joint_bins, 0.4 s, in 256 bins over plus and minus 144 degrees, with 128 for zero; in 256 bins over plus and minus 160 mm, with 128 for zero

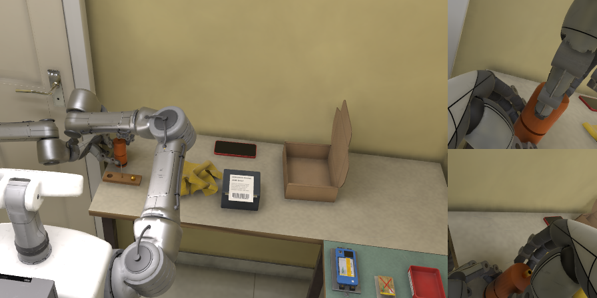R joints 106 24 -94 87 81 -97 132, 696 12 100, 0 0 -100, 63 -78 0, 38, tips 14 23 134, 26 78 136, 6 78 136, -11 46 60. L joints 80 54 -88 92 -131 7 -64, 698 18 34, 3 -87 -49, -100 -3 0, 34, tips 14 -25 134, 26 -75 135, 7 -75 135, -11 -47 60. Torso joints 552. Base. Camera -601 -423 1241, 76 5 -65, 12 -99 6

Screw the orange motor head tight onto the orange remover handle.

126 138 128 140 115 147 103 113 128 125 128 128 130 128 128 131 128 128 128 128 128 128 128 128 128 128 128 47 128 128 128 128 128 128 128 128 128 128 128 128 128 128 128 128
